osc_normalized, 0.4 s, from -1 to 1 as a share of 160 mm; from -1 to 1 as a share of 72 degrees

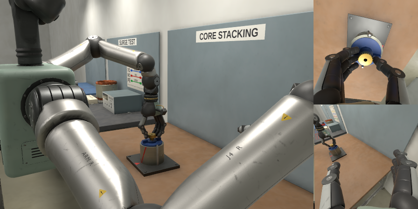R 527 -445 301, 61 72 -33, 75 -66 -4, 126, tips 0 -75 145, 23 74 147, 0 74 147, -23 74 147. L 519 125 139, 1 1 -100, -100 -2 -1, 34, tips 0 26 145, 23 -24 146, 0 -25 147, -23 -25 147. Base. Camera -36 -800 499, 52 83 -21, 85 -53 -1

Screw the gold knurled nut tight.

[0.000, 0.000, 0.000, 0.000, 0.000, 0.000, -1.00, 0.000, 0.000, 0.000, 0.000, 0.000, 0.000, 0.000, 0.000, 0.000, 0.000, 0.000, 0.000, 0.002, 0.001, 0.000, 0.001, 0.005, -0.394, 0.75, 0.000, -0.121, -0.061, 0.000, 0.048, -0.025, 0.000, 0.077, -0.029, 0.000, 0.076, -0.025, 0.000, 0.000, 0.000]
